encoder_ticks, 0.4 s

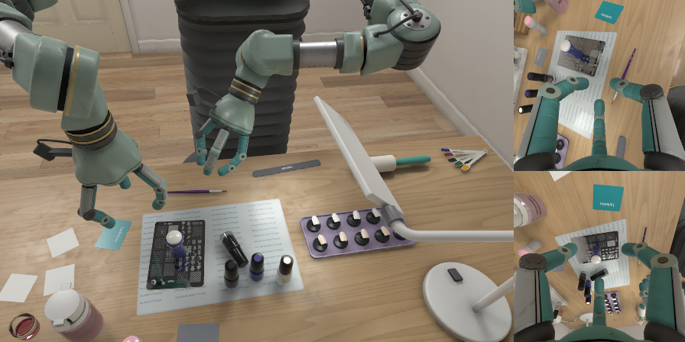R joints 83 40 -84 79 -126 107 49, 576 -259 152, -1 7 -100, -72 69 5, 73, tips 0 -45 147, 39 23 146, -39 22 146. L joints 75 13 -99 113 -164 74 -50, 466 -117 103, 42 -47 -77, -77 -64 -3, 37, tips 0 27 147, 23 -13 146, -23 -13 147. Torso joints 349. Camera 943 -128 607, -66 15 -74, 17 98 4
2995,2499,1091,2949,611,3265,2607,73,0,-45,147,39,23,146,-39,22,146,2898,2201,922,3331,177,2894,1477,37,0,27,147,23,-13,146,-23,-13,147,349

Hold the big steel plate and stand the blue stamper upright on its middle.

done
